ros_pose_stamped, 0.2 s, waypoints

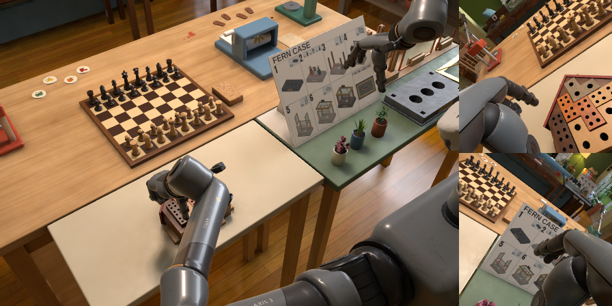R 463 -197 1138, 1 0 -100, 100 -8 1, 96, tips 17 -13 122, 29 106 123, 6 107 125, -18 107 121. L 538 337 922, 1 2 -100, -98 -20 -1, 62, tips 17 7 124, 28 -100 125, 6 -44 73, -13 -41 65. Base. Camera -106 571 1761, 60 -38 -71, -55 -84 -1
right_pose: {position: {x: 0.4628, y: -0.1975, z: 1.1376}, orientation: {x: 0.736, y: 0.677, z: 0.003, w: 0.002}}
right_gripper: {position: 0.0960}
right_thumb: {thumb_x: 0.0169, thumb_y: -0.0127, thumb_z: 0.1219}
right_index: {index_x: 0.0291, index_y: 0.1060, index_z: 0.1235}
right_middle: {middle_x: 0.0056, middle_y: 0.1070, middle_z: 0.1246}
right_ring: {ring_x: -0.0180, ring_y: 0.1068, ring_z: 0.1211}
left_pose: {position: {x: 0.5380, y: 0.3367, z: 0.9218}, orientation: {x: -0.773, y: 0.634, z: 0.001, w: 0.010}}
left_gripper: {position: 0.0619}
left_thumb: {thumb_x: 0.0168, thumb_y: 0.0066, thumb_z: 0.1238}
left_index: {index_x: 0.0284, index_y: -0.0996, index_z: 0.1252}
left_middle: {middle_x: 0.0056, middle_y: -0.0440, middle_z: 0.0729}
left_ring: {ring_x: -0.0132, ring_y: -0.0406, ring_z: 0.0648}
base: {forward: 0.0000, left: 0.0000, turn_left: 0.000}

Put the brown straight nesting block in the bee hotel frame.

right_pose: {position: {x: 0.4621, y: -0.1976, z: 1.1379}, orientation: {x: 0.736, y: 0.677, z: 0.003, w: 0.002}}
right_thumb: {thumb_x: 0.0168, thumb_y: -0.0127, thumb_z: 0.1219}
right_index: {index_x: 0.0291, index_y: 0.1059, index_z: 0.1235}
left_pose: {position: {x: 0.5174, y: 0.3583, z: 0.9576}, orientation: {x: -0.773, y: 0.634, z: 0.003, w: 0.004}}
left_gripper: {position: 0.0618}
left_thumb: {thumb_x: 0.0169, thumb_y: 0.0068, thumb_z: 0.1239}
left_index: {index_x: 0.0281, index_y: -0.0995, index_z: 0.1252}
left_middle: {middle_x: 0.0056, middle_y: -0.0440, middle_z: 0.0749}
left_ring: {ring_x: -0.0133, ring_y: -0.0405, ring_z: 0.0664}
